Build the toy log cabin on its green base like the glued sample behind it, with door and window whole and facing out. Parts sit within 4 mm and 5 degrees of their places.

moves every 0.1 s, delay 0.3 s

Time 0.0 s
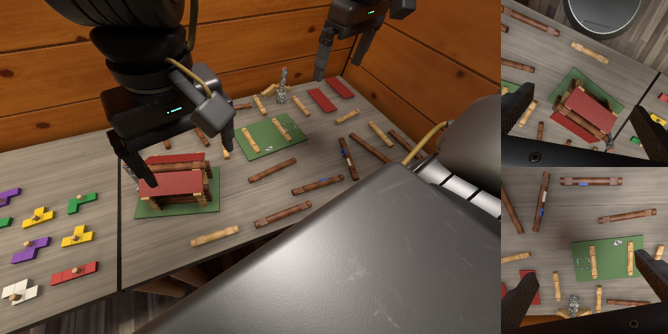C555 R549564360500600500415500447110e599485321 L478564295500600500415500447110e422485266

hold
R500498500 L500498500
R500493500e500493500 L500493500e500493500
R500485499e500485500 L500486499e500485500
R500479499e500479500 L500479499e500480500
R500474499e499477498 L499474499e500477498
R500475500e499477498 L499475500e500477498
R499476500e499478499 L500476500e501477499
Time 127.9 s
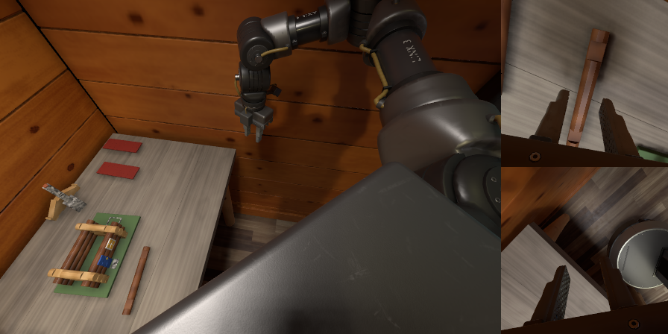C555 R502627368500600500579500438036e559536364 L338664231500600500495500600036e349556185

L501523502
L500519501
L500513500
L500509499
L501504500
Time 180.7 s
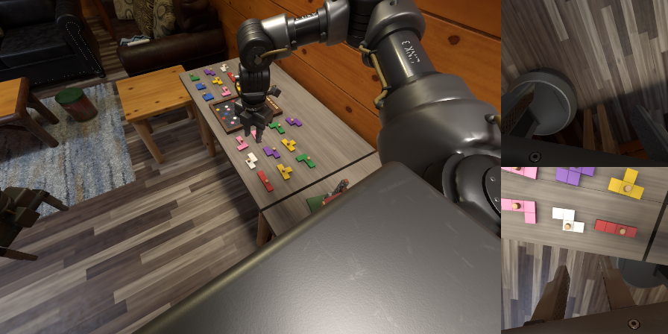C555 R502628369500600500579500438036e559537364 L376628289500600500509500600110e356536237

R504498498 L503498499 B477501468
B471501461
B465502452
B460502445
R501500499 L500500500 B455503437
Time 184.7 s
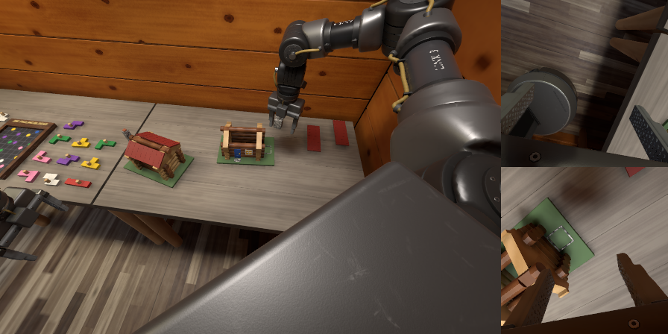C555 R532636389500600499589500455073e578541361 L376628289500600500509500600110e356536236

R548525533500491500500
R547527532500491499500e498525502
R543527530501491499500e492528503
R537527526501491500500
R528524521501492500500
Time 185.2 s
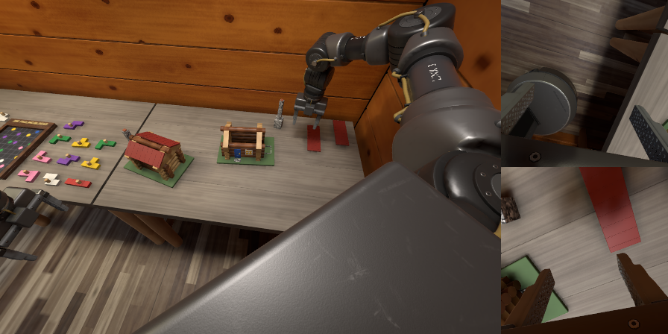C555 R558649407500600499595500470073e585548360 L376627289500600500509500600110e355536236

R517521512501494500500
R508513507501496500500
R503506502e496510501
hold
hold
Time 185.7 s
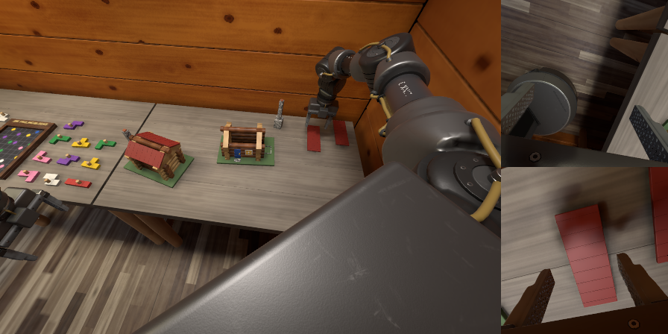C555 R574662417500600500599500483073e578562361 L376628289500600500509500600110e355536236

R499500500
hold
hold
hold
R499500500
hold
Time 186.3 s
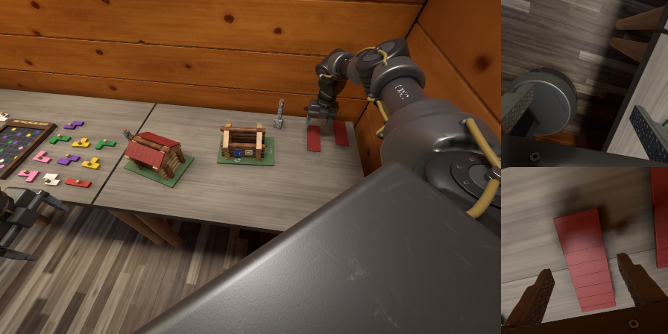C555 R574663418500600500599500484073e577565361 L376628289500600500509500600110e355536236

hold
hold
R501508500
R502517500
R502521501
R501519501
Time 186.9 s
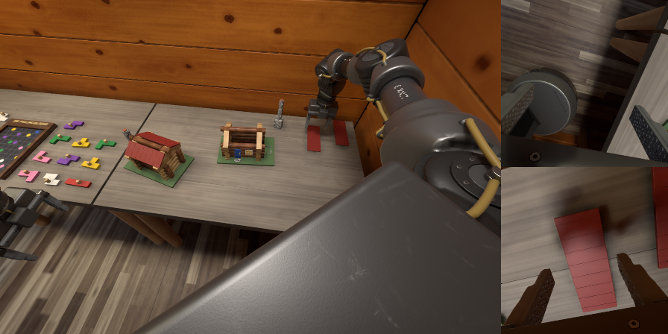C555 R574663418500600500599500484073e577565361 L376628289500600500509500600110e356536236

R500516500
R500510500
R500506500
R500504500
hold
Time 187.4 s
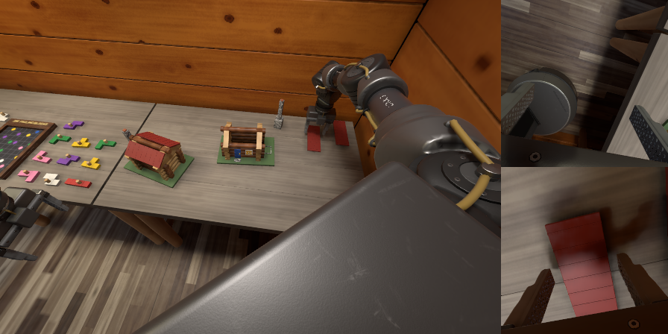C555 R574672418500600500599500484073e571573361 L376628289500600500509500600110e356536236

R500501500
hold
hold
hold
hold
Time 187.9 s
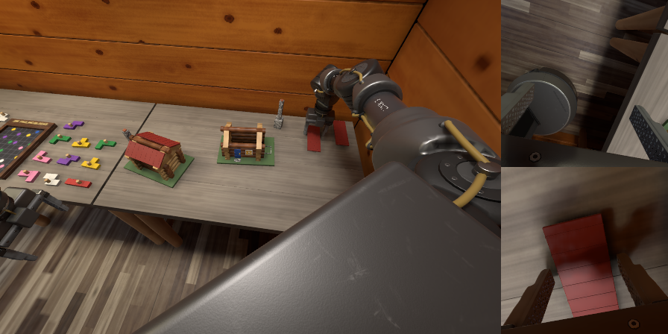C555 R574674418500600500599500484073e570575361 L376628289500600500509500600110e356536236

R501500500
hold
hold
hold
R500499500500500500477
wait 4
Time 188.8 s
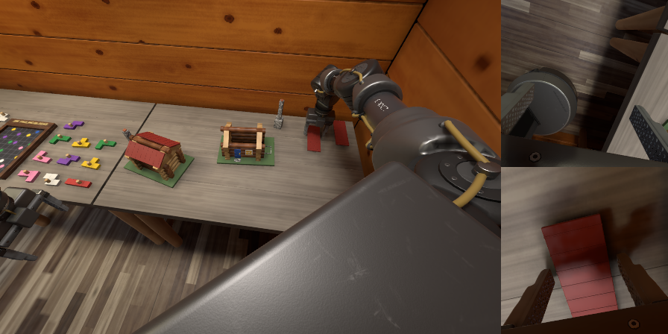C555 R575674418500600500599500484071e570575361 L376628289500600500509500600110e356536236

hold
R500500500500500500504
hold
R500496499
R500489499
R499475499500497499500
R496460498500493498500
R489452494499487496500
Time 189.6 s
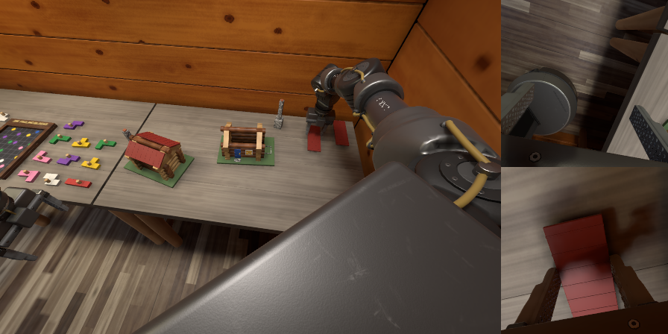C555 R575673418500600500599500484057e570575361 L376628289500600500509500600110e356536236

R481452490499481494500
R473454488500477492500e507465500
R466460486500477492500
R460466484501477492500
R456473482502477492500
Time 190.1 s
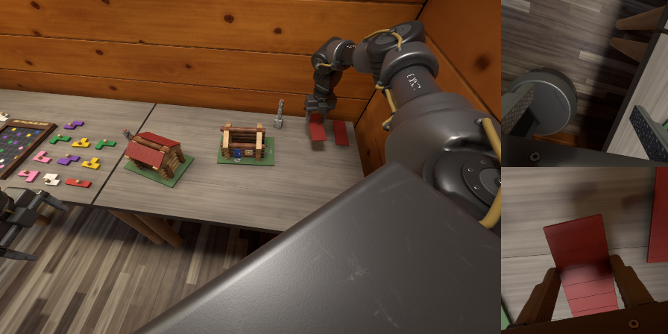C555 R569652415507600501600493506057e579557362 L376628289500600500509500600110e355536237

R454478482502476492500e478478504
R452482481503477493500
R450486481504477494500
R451489481504477494500
R449492481504477494500
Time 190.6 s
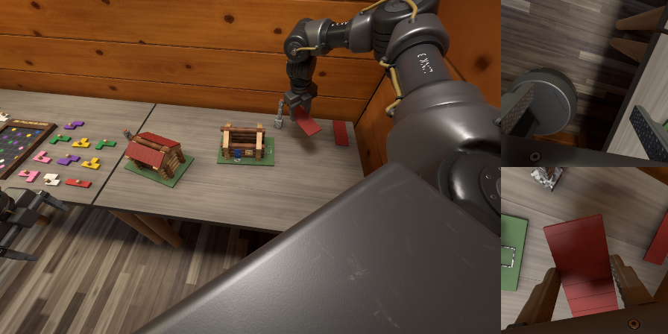C555 R547636407519597511585478547057e575543362 L376628289500600500509500600110e355536236

R448495481505477494500
R448497481506477495500e459494501
R448500481506477496500e458495499
R448503481506477497500e457497497
R448507481507476497500e457503496
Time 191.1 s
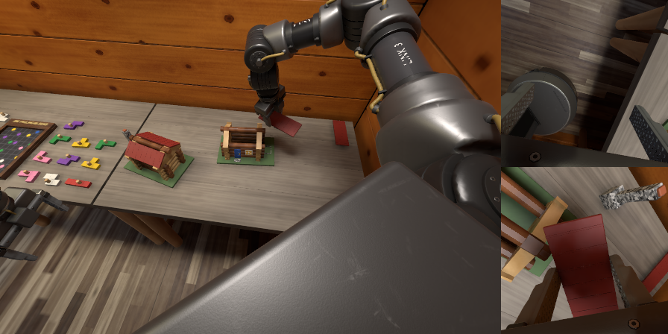C555 R520632396522593529556464575057e557538364 L376628289500600500509500600110e355536236

R453510483507477498500e463508496
R461514487507479499500e471510496
R472514491506482500500e480511497
R484512495504487500500e493514500
R494507498502493500500e499510501
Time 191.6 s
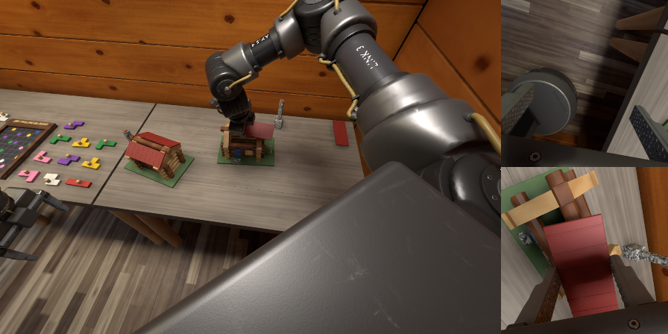C555 R493635387511588547519452586057e535538363 L376628289500600500509500600110e356536237

Re501505501
hold
hold
R500500500
R499506501502500500500
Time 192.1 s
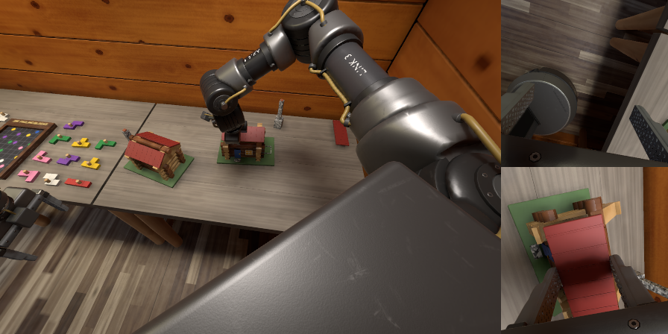C555 R487639385503585553504447585057e530543362 L376628289500600500509500600110e355536236

R498515502505501499500
R498518501505501499500
R498513500503500500500
R500507500
R501504500
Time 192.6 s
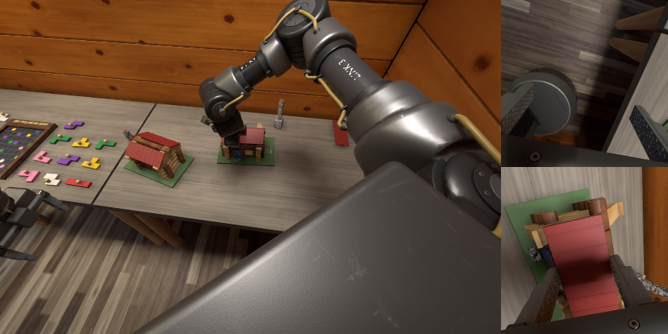C555 R486644386504582556505443582057e528546362 L376628289500600500509500600110e355536236

R501504500
R500503500
R500502500
R500502500
hold
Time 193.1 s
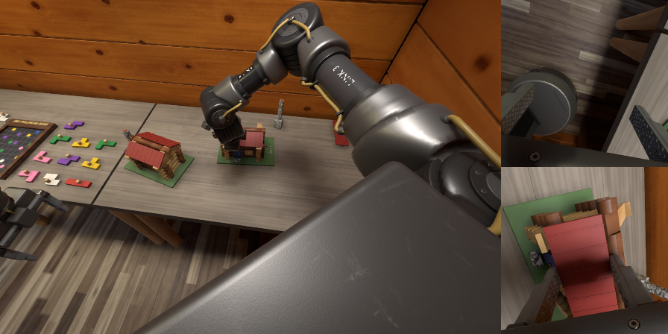C555 R486647386504582558505442581057e526550362 L376628289500600500509500600110e355536237

hold
R500502501500500500516
hold
hold
R500500500
R500497498
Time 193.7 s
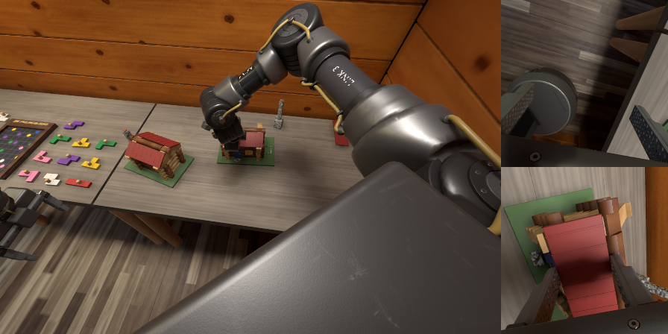C555 R486647386504582558505442582065e526550362 L376628289500600500509500600110e356536237

R500494496
R503490495
R508485495
R515483497500504500500
R523486497499510500500e508486501
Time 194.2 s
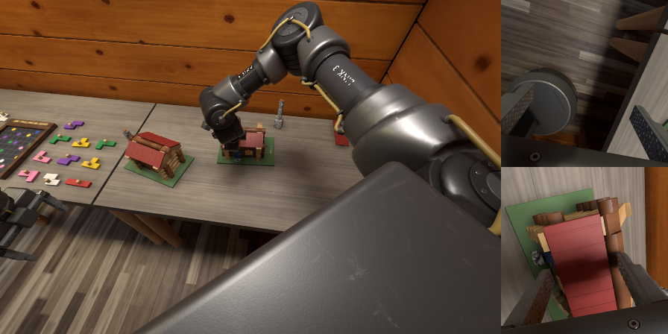C555 R486646385503582558505442581073e526549362 L376628289500600500509500600110e356536236

R529490498498517500500e502483499
R531493499497524500500e499483498
R531494499496529501500e497483497
R531496499496530502500e503487499
R532496499497530502500
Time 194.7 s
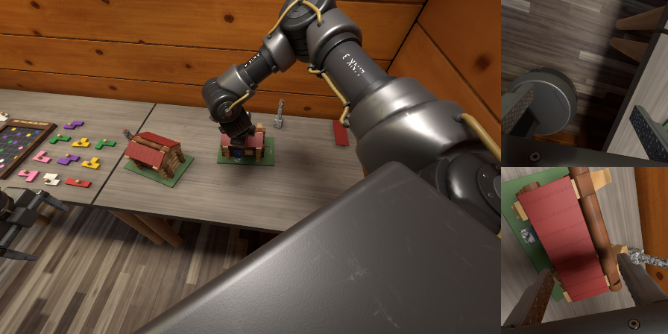C555 R497639383513583555519444580073e529542362 L376628289500600500509500600110e355536236

R532497500497530502500e511495502
R531498500497530502500e511492501
R530498500497530503500e515495502
R529498500498530503500
R529498501498529503500
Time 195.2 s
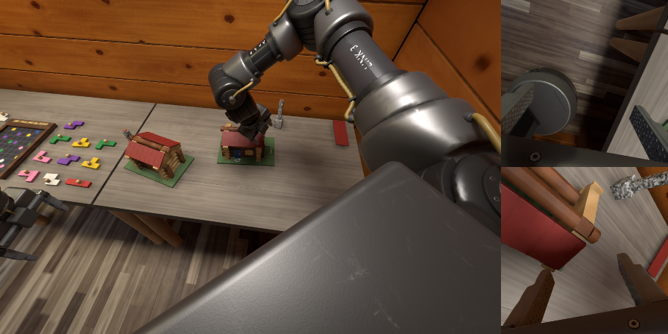C555 R514637383535587535562450561073e532537362 L376628289500600500509500600110e355536236

R529500501498529503500
R528500502499529504500
R528500503499530504500
R527500503500529504500
R526500503500529503500
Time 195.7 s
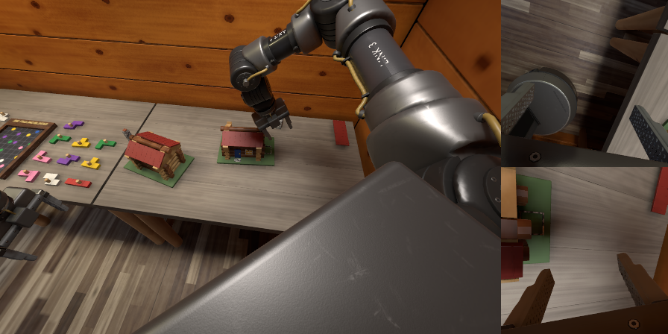C555 R529636383542590510588456520073e543536364 L376628289500600500509500600110e356536236

R526501504501529503500
R527501504501530504500
R526501505501529504500
R525502506502529503500e525504497
R525502506502530503500
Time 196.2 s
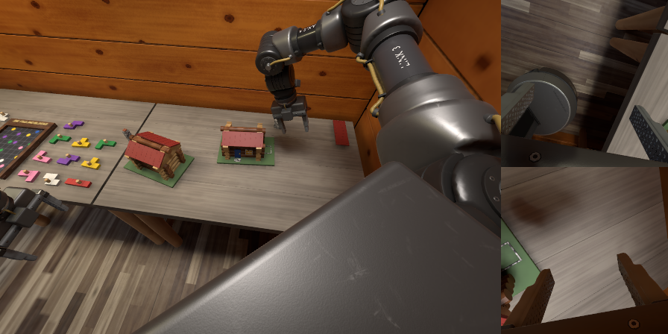C555 R544637385535593488588463470073e559539364 L376628289500600500509500600110e356536236

R525502507503530503500
R525503508503530502500
R525503508503530502500
R524503509504529502500
R524504509504529501500
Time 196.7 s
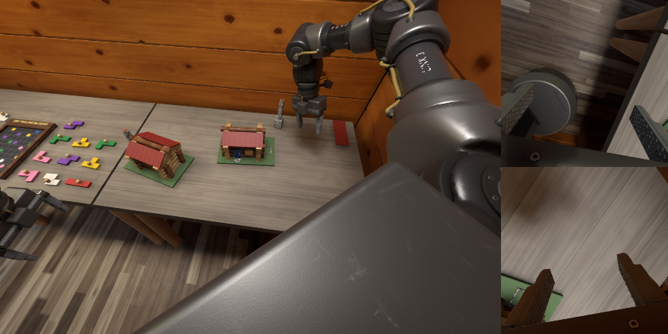C555 R557638389519595477561470427073e575542362 L376628289500600500509500600110e356536236

R524505510504529501500
R524505511504529501500
R525505511504530501500
R525506512504530500500
R524506512504529499500
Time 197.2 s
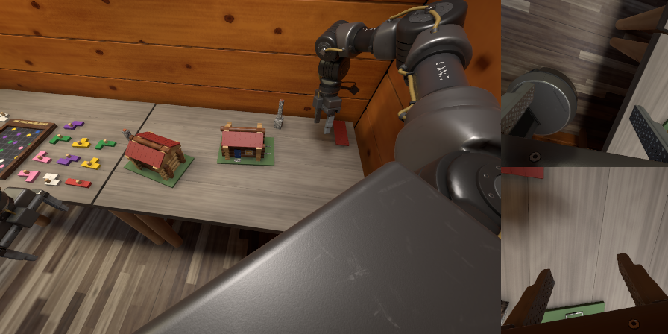C555 R570640394504597477514477404073e587547359 L376628289500600500509500600110e356536236

R524507513504529499500
R523508513504529499500
R523509514503530498500e506506497
R523510513503529498500e505506499
R522510514503529497500
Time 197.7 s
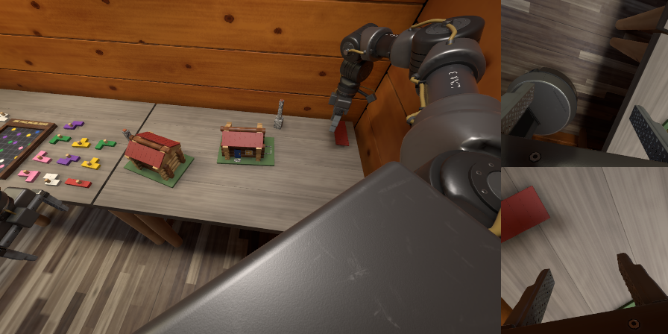C555 R583644400493599485461484410073e596551355 L376628289500600500509500600110e356536236

R523512514503530497500
R521515514503530497500
R520516514503530497500
R519518513502529496500
R517520511501529496500
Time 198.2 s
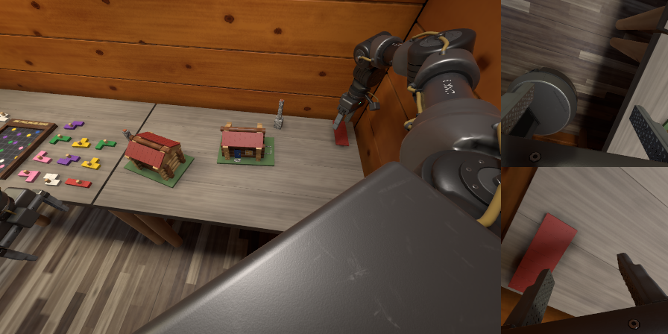C555 R595650408492600494418490444073e597556354 L376628289500600500509500600110e356536237

R513520509501529496500
R510519507501527496500e476524506
R507515504500522497500e478521504
R504510502500516498500e483516502
R502505501500509499500e491509501
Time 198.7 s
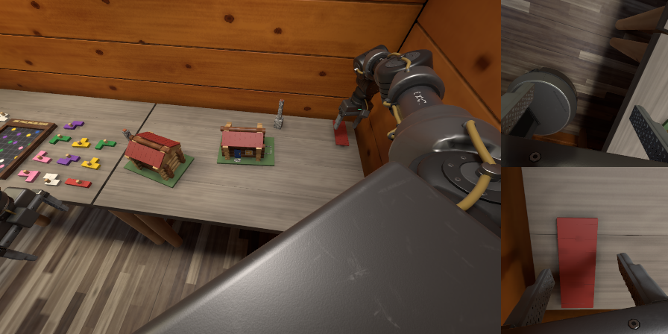C555 R604660413497600500400497494073e588568357 L376628289500600500509500600110e356536236

Re496504500
hold
hold
hold
R501508501500500499500
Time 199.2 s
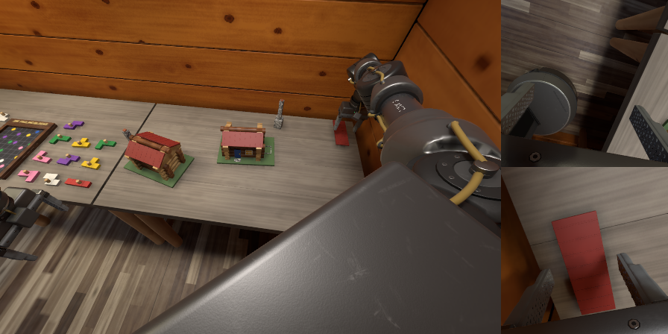C555 R605663414500600500401500514073e581575358 L376628289500600500509500600110e356536236

R502516502
R501519501
R501518501
R500515501
R500510500
R500506500
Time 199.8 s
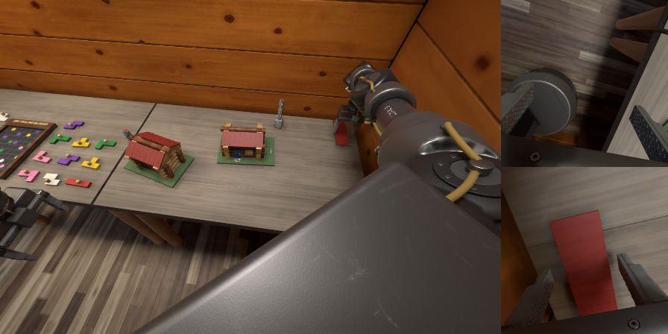C555 R606669415501600500401501514073e579580357 L376628289500600500509500600110e356536236

R500504500
R500503500
hold
hold
hold
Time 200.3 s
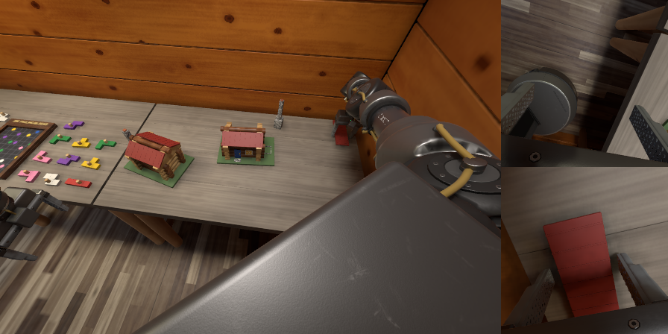C555 R606674415500600500401500514073e578584356 L376628289500600500509500600110e356536236

R500499500500499500477
hold
R500500500500500500500
hold
hold
hold
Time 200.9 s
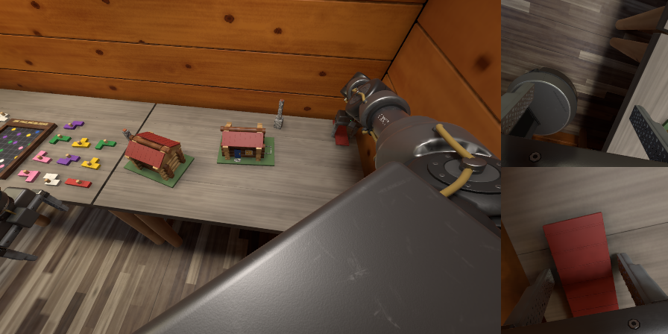C555 R606674415500600500401500513068e578584356 L376628289500600500509500600110e356536236

hold
R500500500500500500504
R500498500
R500494500
R500487500
R499480500
R497475499500497500500
R495472499500491500500
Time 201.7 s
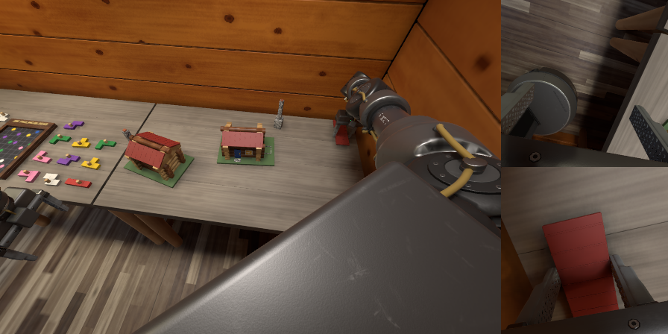C555 R606673415500600500401500514057e578584356 L376628289500600500509500600110e355536236

R491473497500483500500
R488474497499476500500e526467498
R484475498499472500500e528467495
R482478497500471500500e523474495
R480480497500470500500
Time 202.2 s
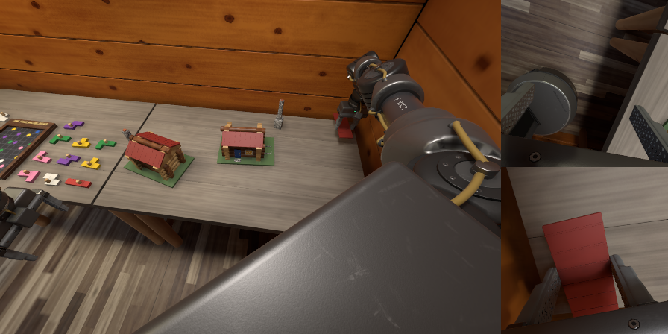C555 R604661415501600501400500501057e583572358 L376628289500600500509500600110e356536236

R478482497500470500500
R477485498500471500500
R476485498500470500500
R475486497500470500500
R475488497500471500500
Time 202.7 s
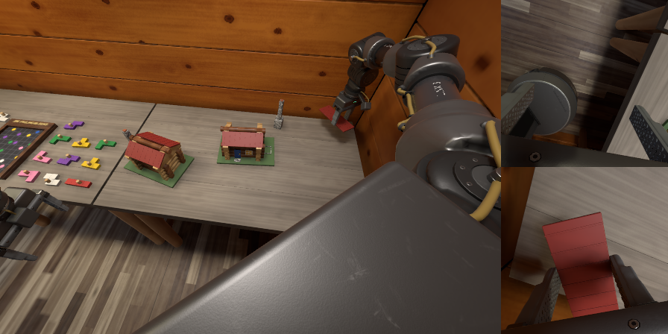C555 R594650414501600501414501449057e593559356 L376628289500600500509500600110e355536236

R474489497500471500500
R474490497499471500500
R473491497499470500500e492490505
R473492498500470500500e491489504
R473492497500471500500e491489504
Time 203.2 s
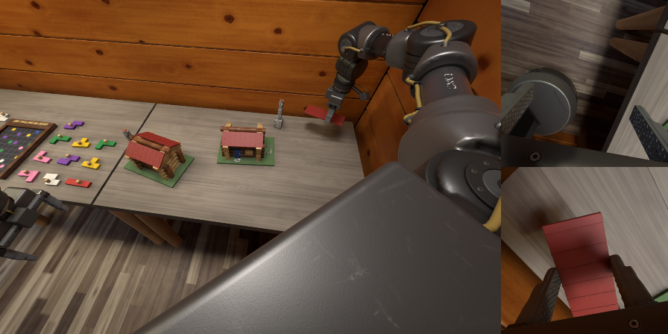C555 R581643412500600501454501411057e594553356 L376628289500600500509500600110e356536236

R472492497500471501500
R472493497500471500500
R472494497500470500500
R473495497500470500500
R473495497500470500500
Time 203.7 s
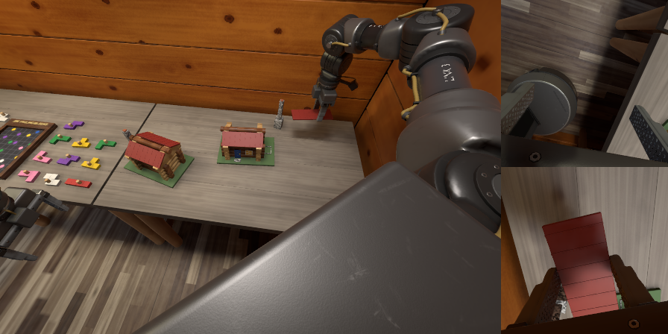C555 R567639411500600501507501400057e589547358 L376628289500600500509500600110e356536236

R472495497500470500500
R472495497500471500500
R472496497500471500500
R472496497500470500500
R472497497500470500500
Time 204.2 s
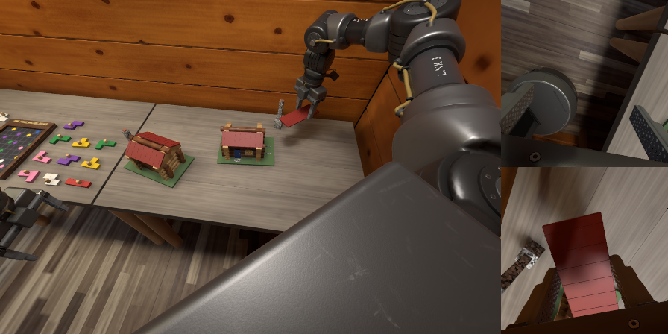C555 R552636409500600501559501419057e582544360 L376628289500600500509500600110e356536236

R472497497500470500500
R472497497500471500500
R472497497500471500500
R472498497500470500500
R472498497500470500500
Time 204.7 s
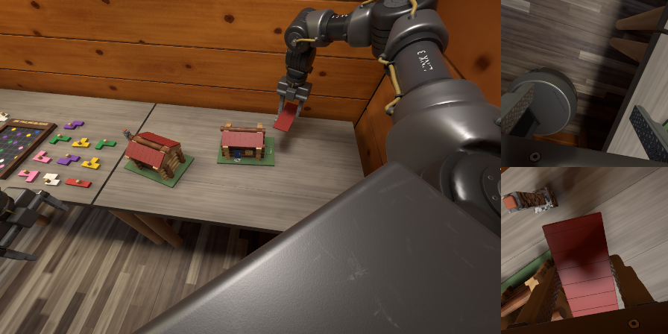C555 R537634408500600501592500462057e572541363 L376628289500600500509500600110e356536236

R472498497500470500500
R473499497500471500500e477501502
R472500497500471500500e477505502
R472500497500470500500
R472500497500470500500
